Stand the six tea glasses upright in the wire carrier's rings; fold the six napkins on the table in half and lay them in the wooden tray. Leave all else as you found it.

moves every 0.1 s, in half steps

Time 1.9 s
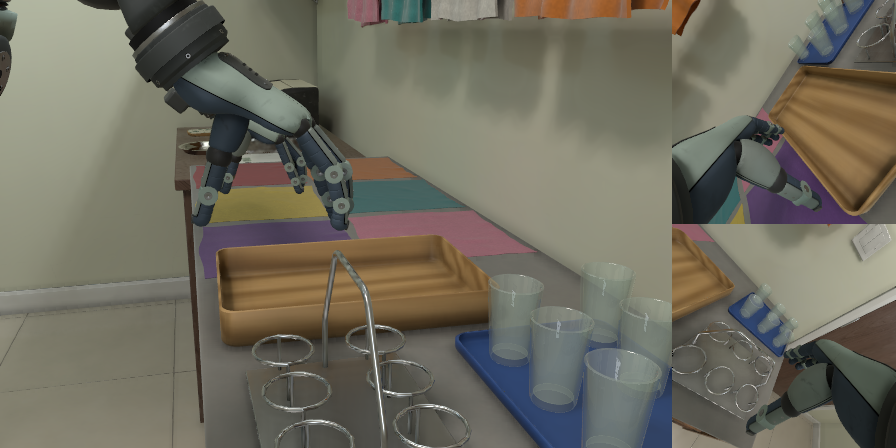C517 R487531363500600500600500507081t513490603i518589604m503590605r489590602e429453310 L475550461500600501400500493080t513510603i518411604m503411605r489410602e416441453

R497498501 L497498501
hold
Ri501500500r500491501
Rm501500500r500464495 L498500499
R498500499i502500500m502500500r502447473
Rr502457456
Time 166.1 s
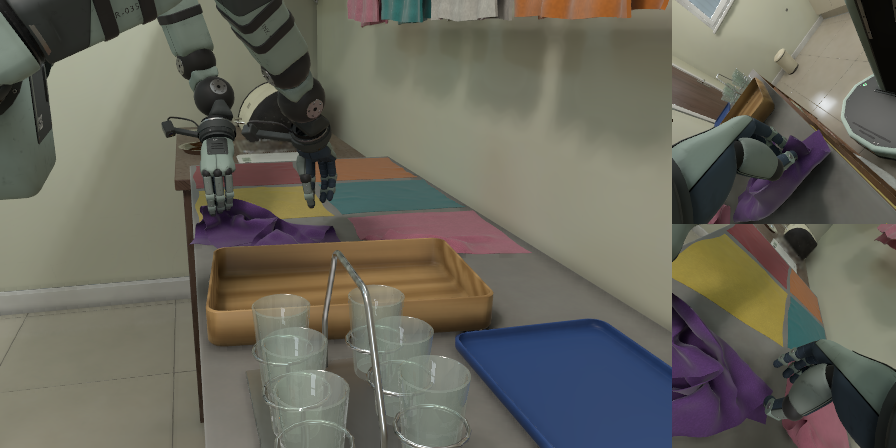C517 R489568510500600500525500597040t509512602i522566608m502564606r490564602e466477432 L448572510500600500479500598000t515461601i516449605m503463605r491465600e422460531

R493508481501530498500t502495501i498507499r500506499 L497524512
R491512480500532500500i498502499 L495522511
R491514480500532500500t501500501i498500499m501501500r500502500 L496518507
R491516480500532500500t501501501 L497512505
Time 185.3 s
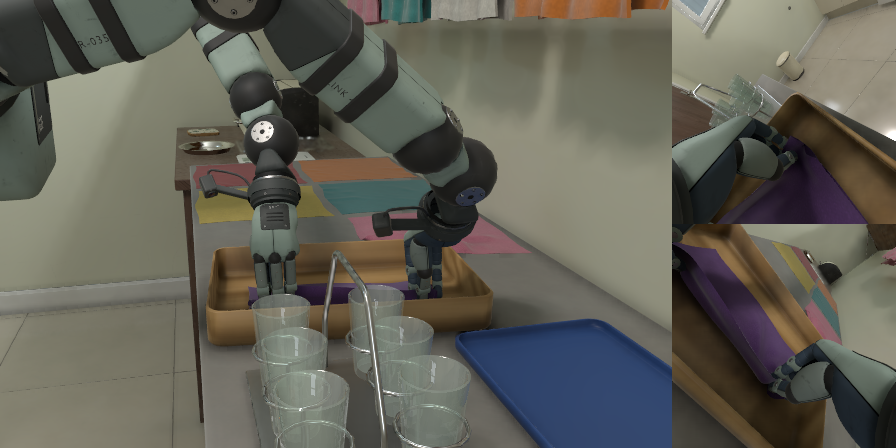C517 R525578433500600500485500599000t512533604i518541605m503541606r490538601e479488384 L480578428500600500486500599000t515461601i517449605m503462604r490462601e447482494

R497496493t501488500i500516500m500519501r499521502 L497498493t497518504i501493501m500483501r498479502
R498496492499500502500t501485501i500517500m501515500r500515501 L497496493t497521504i501492501m500480501r500485501
R498496492t500486501i499514500m501512500 L500494493m501485501
R498494492t500494500i499506500m501504499r500506500 L500494493t500506500m500493500r501495500e504510505
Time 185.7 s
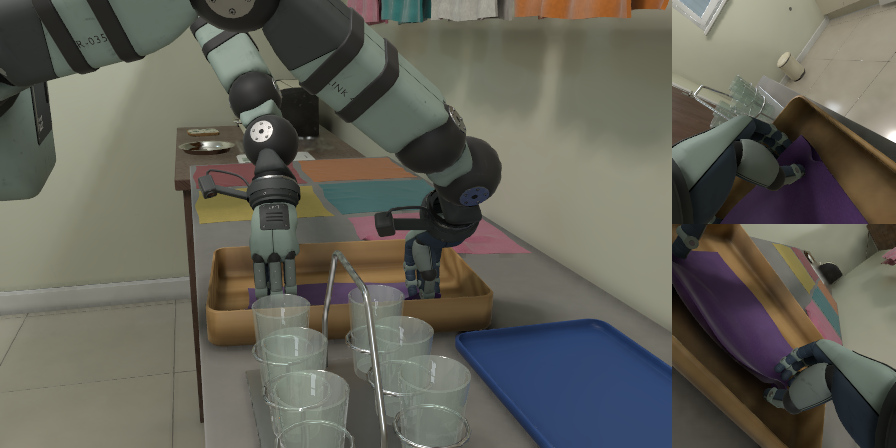C517 R526578431500600500485500599026t512520605i518559605m503558605r490555602e479488383 L480578426500600500486500599026t512480604i518442605m503442605r490444602e447482493

R498492492 L498494492t500501500e505512508
R498492492i500499500 L500492493e504510505
R498490492 L500490493
R500488493 L498488492
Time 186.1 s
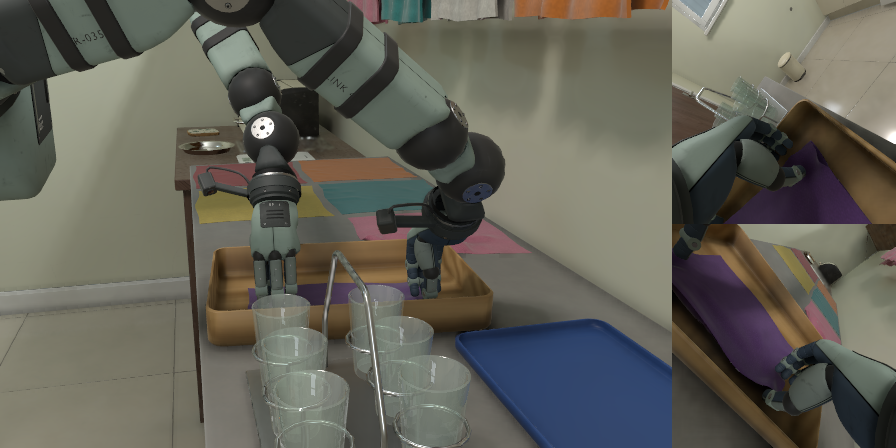C517 R526576429499600500485500599026t513520604i517559605m504559605r489559603e479487382 L480576424500600500486500599026t513480604i518441605m503441605r490441602e447483494

R500486493 L498486492
R498484492 L500484493
R497482493 L499482495
R499478495 L499480495
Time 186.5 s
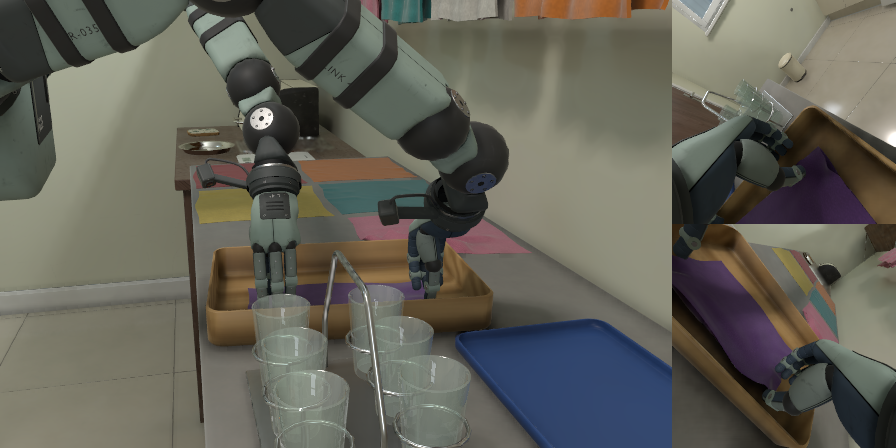C517 R526574428500600500485500599026t513520604i517558605m504559605r489559603e478485381 L481573422500600500486500599026t513480604i518441605m503441605r490441602e447481493

R498472499 L497474498
R496468502 L496468502
R496462507 L497462510
R494458513 L496458514
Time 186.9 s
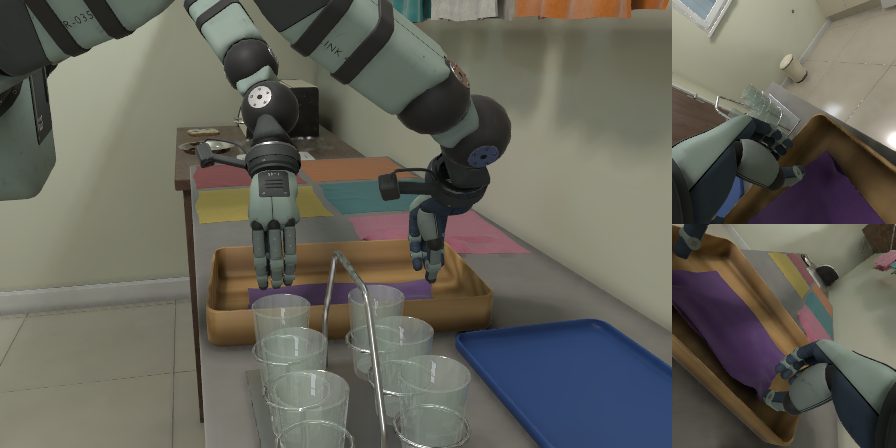C517 R526566428500600500486500599026t513520604i517558605m504559605r489559603e476481380 L481566423501600500486500599026t513480604i518441605m503441605r490441602e445477494

R495454520 L495456520
R494456525 L495456523
R495470516 L495472516
hold
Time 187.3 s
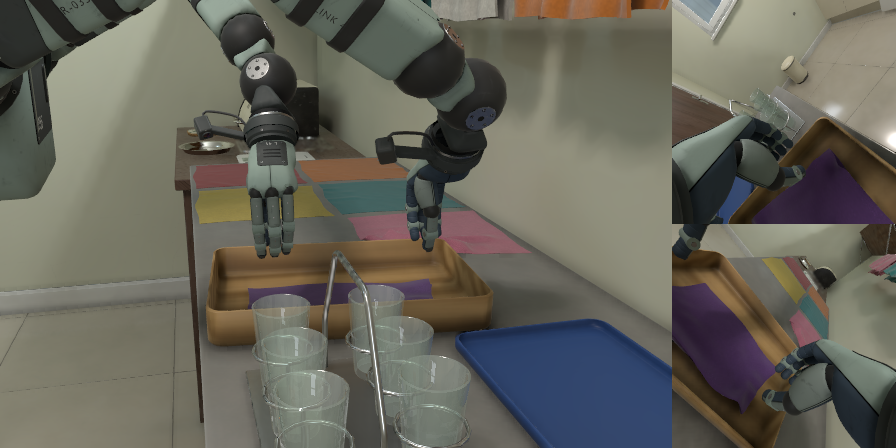C517 R525559432500600500485500599026t513520604i517558605m504559605r489559603e474476381 L480559426501600499486501599026t513480604i518441605m503441605r490441602e442471498

hold
hold
hold
hold
